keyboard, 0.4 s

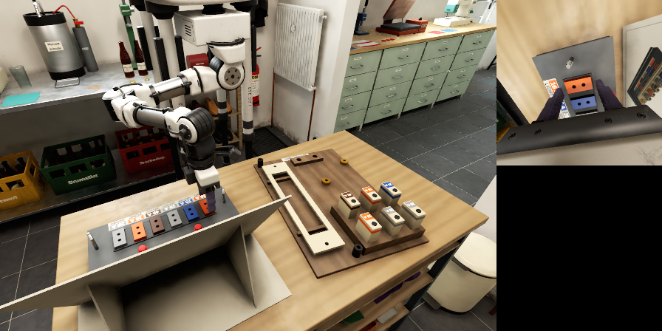R -119 502 526, 0 100 0, 45 0 -89, 61. Base. Camera 579, -1 60 80, 100 1 0

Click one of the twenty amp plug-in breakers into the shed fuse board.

> d63 r49 s12 e13 x23
